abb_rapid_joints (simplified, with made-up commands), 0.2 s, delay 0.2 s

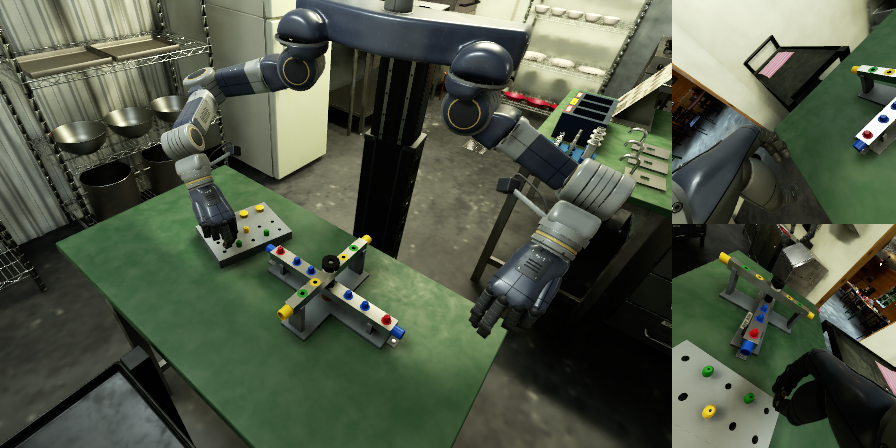R joints 72 69 -97 102 93 -59 -43, 423 -201 929, -2 1 -100, 40 92 0, 4, tips 15 36 124, 25 52 126, 6 58 125, -10 41 57, -21 41 52. L joints 87 68 -67 103 80 -80 -11, 442 376 1059, 0 -1 -100, -94 35 -1, 37, tips 15 -21 125, 23 -72 125, 6 -73 125, -10 -40 66, -21 -39 60. Torso joints 625. Base. Camera 881 301 1527, -69 -33 -64, -48 88 6
T_ROB_R: MoveAbsJ [72.3,69.4,-97.3,101.7,93.4,-58.6,-42.8], v10, fine, tool0;
T_ROB_R: g_MoveTo 3.7;
T_ROB_R: Set_thumb [15.2,36.4,124.3];
T_ROB_R: Set_index [24.5,52.5,125.6];
T_ROB_R: Set_middle [5.6,57.7,125.4];
T_ROB_R: Set_ring [-10.1,41.0,57.0];
T_ROB_R: Set_little [-21.4,40.7,51.7];
T_ROB_L: MoveAbsJ [86.8,68.3,-66.5,103.5,80.0,-79.8,-11.2], v10, fine, tool0;
T_ROB_L: g_MoveTo 36.8;
T_ROB_L: Set_thumb [14.8,-20.9,124.5];
T_ROB_L: Set_index [23.4,-72.4,124.9];
T_ROB_L: Set_middle [5.8,-72.9,125.1];
T_ROB_L: Set_ring [-9.9,-40.1,65.7];
T_ROB_L: Set_little [-21.5,-38.7,59.5];
Set_torso [624.7];
Set_base [0.0,0.0,0.0];

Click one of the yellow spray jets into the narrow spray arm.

T_ROB_R: MoveAbsJ [56.8,72.9,-91.5,100.0,97.0,-61.0,-31.8], v400, fine, tool0;
T_ROB_R: g_MoveTo 0.0;
T_ROB_R: Set_thumb [16.3,53.5,118.2];
T_ROB_R: Set_index [21.8,44.0,122.0];
T_ROB_R: Set_middle [5.6,47.7,121.4];
T_ROB_R: Set_ring [-10.1,43.2,55.8];
T_ROB_R: Set_little [-21.1,41.2,51.2];
T_ROB_L: Set_thumb [14.8,-20.3,124.5];
T_ROB_L: Set_middle [5.7,-73.0,125.1];
T_ROB_L: Set_ring [-9.9,-40.0,65.4];
T_ROB_L: Set_little [-21.2,-38.7,59.5];
Set_base [-0.1,0.0,0.0];
